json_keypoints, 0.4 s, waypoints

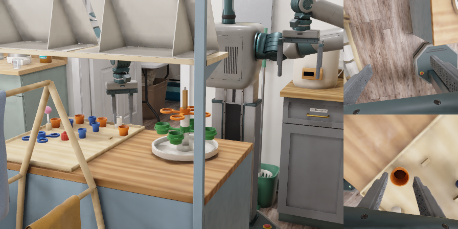R 535 -302 75, 0 0 -100, 62 -78 -1, 55. L 427 400 304, 0 0 -100, 0 -100 0, 128. Base. Camera 2226 708 618, -88 -41 -26, -42 91 0
{"right": {"points": [535.4, -302.7, 195.3, 511.5, -273.0, 75.5, 558.4, -331.7, 75.1]}, "left": {"points": [427.5, 400.4, 423.6, 427.3, 326.4, 303.6, 427.1, 474.4, 303.6]}, "base": [0.0, 0.0, 0.000]}

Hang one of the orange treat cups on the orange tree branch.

{"right": {"points": [529.6, -303.3, 165.0, 506.7, -273.5, 45.1, 553.5, -332.3, 45.0]}, "left": {"points": [427.5, 400.2, 423.6, 427.3, 326.3, 303.6, 427.1, 474.3, 303.7]}, "base": [0.1, 0.0, 0.000]}
